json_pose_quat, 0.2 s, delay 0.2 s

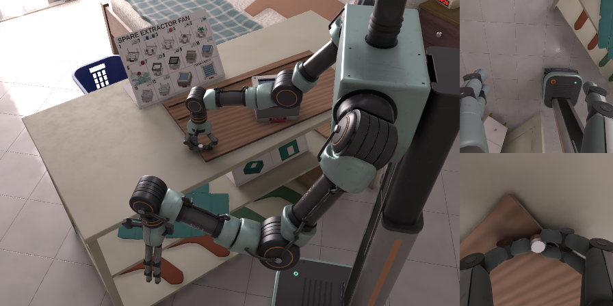R 562 -246 12, 0 0 -100, 100 7 0, 11, tips 0 -15 128, 12 13 130, -12 14 130. L 512 318 192, 0 0 -100, 0 -100 0, 126, tips 0 75 145, 12 -74 147, -12 -74 147. Base. Camera 188 904 1214, 16 -68 -71, -98 -21 -2
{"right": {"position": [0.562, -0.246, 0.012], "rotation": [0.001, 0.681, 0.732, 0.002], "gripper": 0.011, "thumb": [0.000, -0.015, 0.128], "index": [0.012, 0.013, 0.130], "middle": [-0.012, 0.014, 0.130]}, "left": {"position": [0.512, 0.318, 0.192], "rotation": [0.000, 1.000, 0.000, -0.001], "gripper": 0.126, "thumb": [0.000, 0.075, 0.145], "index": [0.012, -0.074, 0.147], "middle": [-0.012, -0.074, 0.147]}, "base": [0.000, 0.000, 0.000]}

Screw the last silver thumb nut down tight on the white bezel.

{"right": {"position": [0.562, -0.246, 0.018], "gripper": 0.000, "thumb": [0.000, -0.011, 0.127], "index": [0.012, 0.009, 0.129], "middle": [-0.012, 0.010, 0.128]}}
